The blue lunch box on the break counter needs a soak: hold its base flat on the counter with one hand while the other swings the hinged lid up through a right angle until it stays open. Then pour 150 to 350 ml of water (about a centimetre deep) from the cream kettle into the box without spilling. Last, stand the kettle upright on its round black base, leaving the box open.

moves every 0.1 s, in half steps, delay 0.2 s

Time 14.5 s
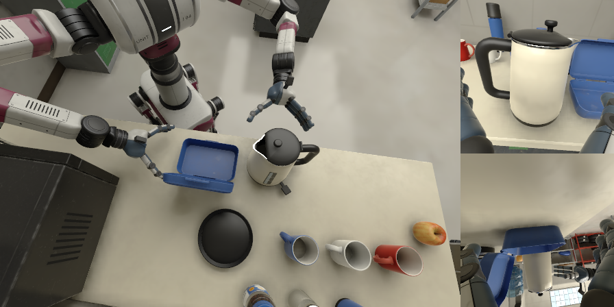C570 R444679316571570502503494600126t500410635i523589637m500589637r477589637e345584324 L541655331489515402401500511126t500599628i523400631m500400630r477400630e557657467

L498504477t500489510i500512508m500512508r500512508
L496506463t500497502i500502501m500501501r500501501
L493508454t500488508i500506504m500506504r500506504
L492508447t500494504i500503501m500503501r500503501
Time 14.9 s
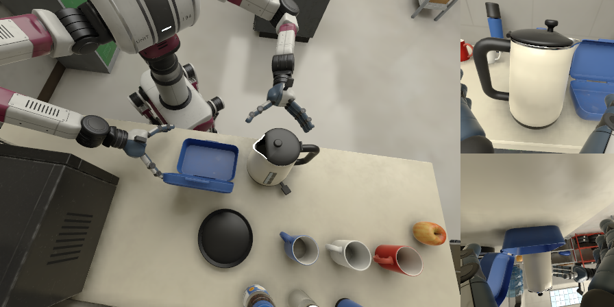C570 R444679316571570502503494600126t500410635i523589637m500589637r477589637e345584324 L540656328489515402401500511126t500598630i523406634m500405633r477405633e556658462

L492508444501502499500t500497503m500503501r500503501
L495508445t500500501i500503501m500503501r500503501
L496508449500500500500i500503502m500501500r500501500
L496508457t500488507i500509505m500507504r500507504
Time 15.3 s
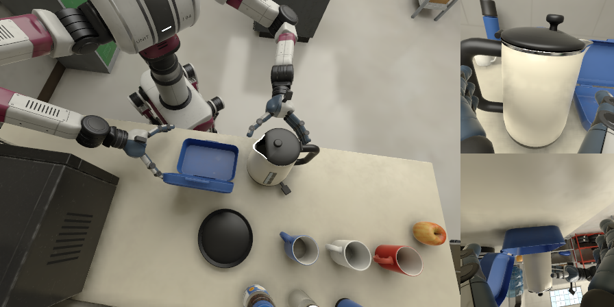C570 R444679316571570502503494600126t500410635i523589637m500589637r477589637e345584324 L539657317488515402401500512126t500592634i523409636m500408635r477408635e555659451

L497504467t500498501i500501501m500502502r500502502
L497502479t500492505i500502502m500504503r500504503
L498502486t500504498i500497498m500499500r500499500
Li500498499
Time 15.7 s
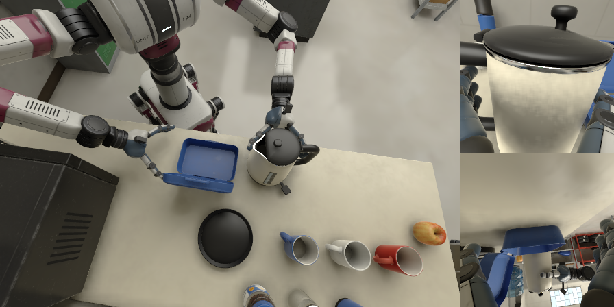C570 R444679316571570502503494600126t500410635i523589637m500589637r477589637e345584324 L538659308488515402401500512126t500587637i523414638m500412637r477412637e553659444

Lt500505497
hold
Lt500502499
Lt500501500i500504503m500505504r500505504
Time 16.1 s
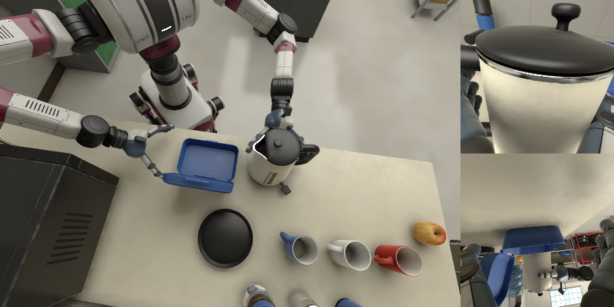C570 R444679316571570502503494600126t500410635i523589637m500589637r477589637e345584324 L538659307488515402401500512126t500591635i523411637m500411637r477411637e553659443

Lt500499500i500512508m500513508r500513508
Li500512508m500514508r500514508
Li500513507m500514506r500514506
Lt500501499i500513503m500512503r500512503
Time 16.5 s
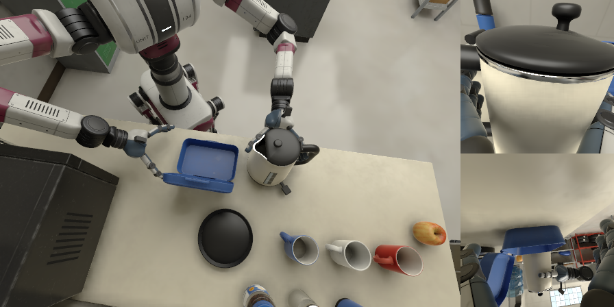C570 R444679316571570502503494600126t500410635i523589637m500589637r477589637e345584324 L538659307488515402401500512126t500591635i523418642m500419642r477419642e553659443

Lt500502498i500513501m500511501r500511501
Lt500502499i500512500m500513500r500513500
Lt500502499i500512500m500512500r500499500
Lt500497502i500501501m500502501r500503502
